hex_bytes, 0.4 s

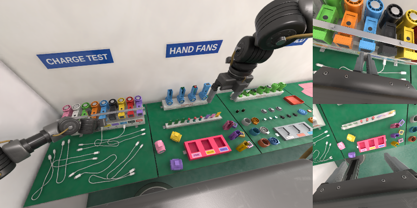R 288 359 345, 0 100 0, 98 0 18, 110. L -376 672 418, -11 79 60, 98 0 19, 10. Base. Camera 839, 0 76 66, 100 0 0

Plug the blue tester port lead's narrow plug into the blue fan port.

7AE8037E880080D8000008567FF840800800800FF17FC800803
